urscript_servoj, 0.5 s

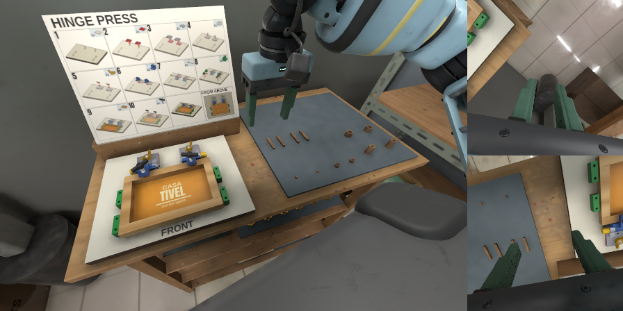R joints 137 51 -84 112 -72 104 -108, 448 -238 194, 0 0 -100, 14 99 0, 69. L joints 145 62 -82 116 -65 112 -96, 401 308 244, 0 0 -100, -42 91 0, 25. Torso joints 366. Base. Head -26 48. Camera 199 -35 415, 60 -29 -74, -44 -90 0
servoj([2.3983, 0.8882, -1.4615, 1.9566, -1.2556, 1.8131, -1.8786]) # right
rq_move(94) # right
servoj([2.5382, 1.0901, -1.4334, 2.0177, -1.1344, 1.9495, -1.6813]) # left
rq_move(197) # left
set_torso([0.366])
set_base([0.000, 0.000, 0.0000])
set_head([-0.4546, 0.8381])

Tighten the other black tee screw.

halt
